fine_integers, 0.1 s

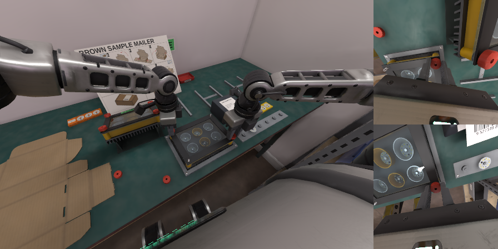R 297 -298 77, 0 0 -100, 3 -100 0, 25. L 412 -89 76, 0 0 -100, 96 -28 0, 24. Base. Head -23 50. Camera 111 -30 463, 59 -25 -77, -39 -92 0
29718,-29784,7741,-31405,-470,40,2452,41186,-8885,7618,25101,18848,-37,2442,0,0,0,-3958,8713

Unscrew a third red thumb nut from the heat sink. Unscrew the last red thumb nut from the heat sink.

29720,-29782,7793,-30724,-6529,44,1869,41173,-8906,7603,25102,18848,-38,1868,-5,2,4,-3953,8712
